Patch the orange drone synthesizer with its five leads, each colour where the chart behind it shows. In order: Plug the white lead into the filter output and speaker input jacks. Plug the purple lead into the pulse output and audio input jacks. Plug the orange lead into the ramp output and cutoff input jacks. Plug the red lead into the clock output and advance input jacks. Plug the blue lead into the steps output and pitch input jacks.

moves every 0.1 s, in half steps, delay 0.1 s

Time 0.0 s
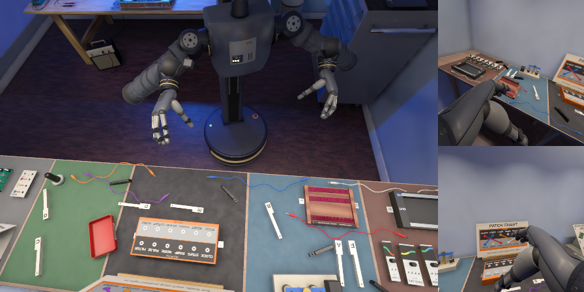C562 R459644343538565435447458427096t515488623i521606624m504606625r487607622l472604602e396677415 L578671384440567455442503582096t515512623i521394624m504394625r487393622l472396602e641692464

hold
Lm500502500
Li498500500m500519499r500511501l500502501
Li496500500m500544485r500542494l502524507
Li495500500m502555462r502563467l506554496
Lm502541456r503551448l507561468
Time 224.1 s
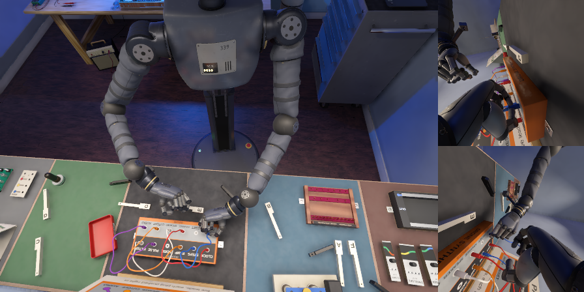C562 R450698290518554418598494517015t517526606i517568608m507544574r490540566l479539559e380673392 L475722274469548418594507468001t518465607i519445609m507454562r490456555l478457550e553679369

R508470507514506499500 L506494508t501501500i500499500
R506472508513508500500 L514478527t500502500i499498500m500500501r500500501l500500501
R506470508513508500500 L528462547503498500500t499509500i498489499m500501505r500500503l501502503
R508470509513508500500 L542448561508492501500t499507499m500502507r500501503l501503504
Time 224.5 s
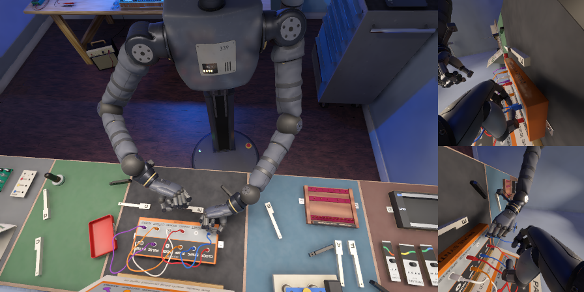C562 R451692292514562423599492511015t517526606i517568608m507544574r490540566l479539559e378671390 L477719278469549418595507468005t518468607i518442609m507454562r490457555l478458551e557680371

R508472509513508500500 L552442561513486500500i499492499m500501506r500502505l500501503
R506474508514508499500 L558440553517482502500t500501500m499500506r500503507l501501505
R505474506514508499500 L564438541520480502500m499500505r500502506
R505474506513508500500 L569438531521480501500m500501505r500501505l500500503
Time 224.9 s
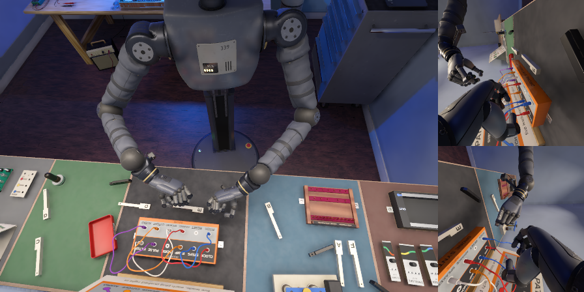C562 R453686294510570429599491505015t517526606i517568608m507544574r490540566l479539559e379671387 L489707290478557421597509479016t517474606i517432608m506456570r490459563l478460556e575680379

R505474506513508500500 L573438526523478502500r500500502l500500502
R505474506513508500500 L576438524523476502500e534494526
R506474508513506500500 L576438521524476501500e531490519
R506472508513506500500 L576438521524476501500l501500501
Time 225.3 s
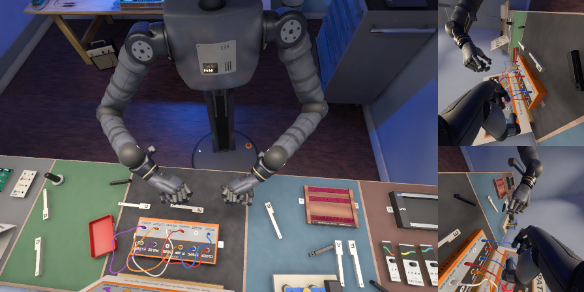C562 R453681296506576436600491498015t517526606i517568608m507544574r490540566l479539559e380670383 L505694296489569428599512497015t517474607i517432608m506457574r490460566l478460559e584679386

R505474506514508499500 L575438519523478500500
R506472508514508499500 L575438519523478500500
R506470508513508500500 L576438521521478501500l500501500
R506468508513508500500 L577440522521480501500
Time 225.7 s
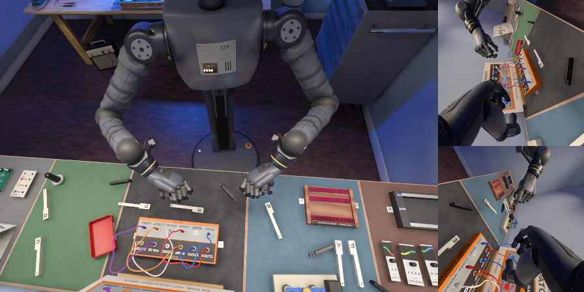C562 R455675297503582443599490491015t517526606i517568608m507544574r490540566l479539559e381669378 L522681301500580440598512516016t517474607i517432608m506457574r490460566l479460559e592674387

R508470509512508498500 L570444520518482500500
R506472508510506500500 L561450518514486501500
R502476506508504501500 L547462513510490500500e523478502
R501484504507502499500 L530476509507494499500
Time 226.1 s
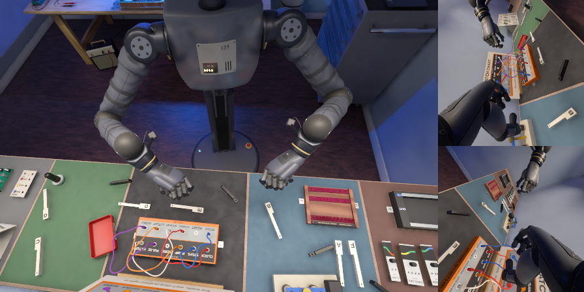C562 R456669299500587450599491485015t517526606i517568608m507544574r490540566l479539559e382667373 L537670306506587450595510529016t517475607i517432608m506457574r490460566l479461559e601666388

R503490503504502499500 L517486505504496499500
L510492502
L506496501
R500498500
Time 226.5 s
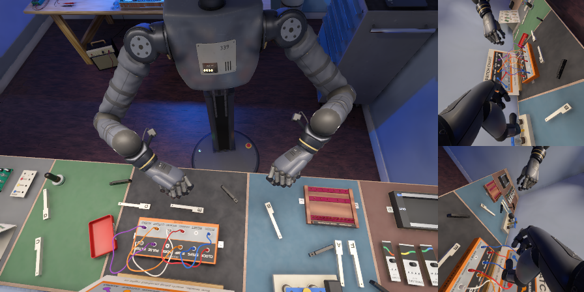C562 R456667300500588452598491484015t517526606i517568608m507544574r490540566l479539559e383666370 L541667307508588453594509532016t517475607i517432608m506457574r490460566l479461559e603664388

hold
hold
hold
hold
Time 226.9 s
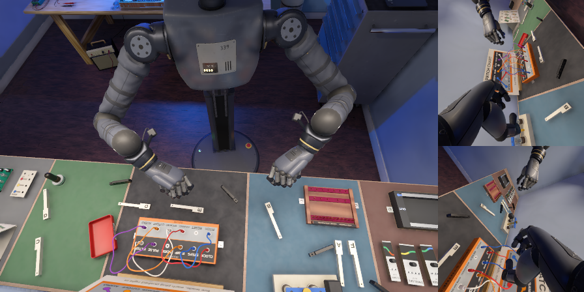C562 R456667300500588452598491484015t517526606i517568608m507544574r490540566l479539559e383666370 L541667307508588453594508532016t517475607i517432608m506457574r490460566l479461559e603664388

hold
hold
hold
hold
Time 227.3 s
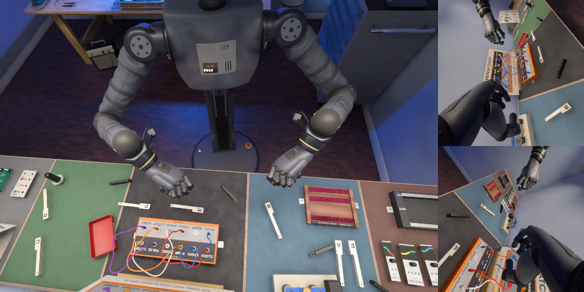C562 R456667300500588452598491484015t517526606i517568608m507544574r490540566l479539559e383666370 L541667307508588453594508532016t517475607i517432608m506457574r490460566l479461559e603664388

hold
hold
hold
hold
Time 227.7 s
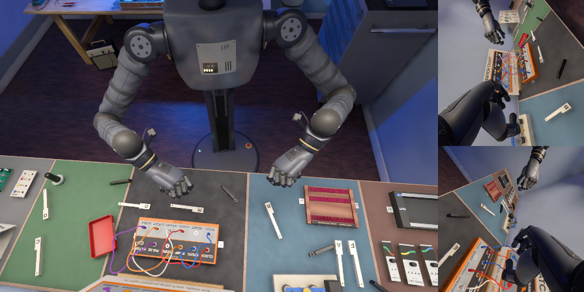C562 R456667300500588452598491484015t517526606i517568608m507544574r490540566l479539559e383666370 L541667307508588453594508532016t517475607i517432608m506457574r490460566l479461559e603664388

done
